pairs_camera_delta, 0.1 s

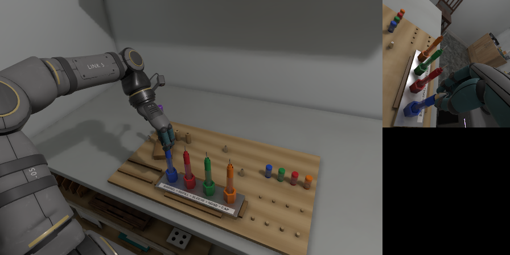R -67 43 625, 9 80 59, 56 45 -70, 5, tips 12 31 105, 21 49 105, 5 48 105. Base. Camera 1354, -9 -80 -59

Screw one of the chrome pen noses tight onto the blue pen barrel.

position x=+0 y=+0 z=+0 rotation rx=+0.0 ry=-0.1 rz=-0.1 grip=-3 thumb thumb_x=+0 thumb_y=+0 thumb_z=+0 index index_x=+0 index_y=+0 index_z=+0 | base forward=+0 left=+0 turn_left=+0.0
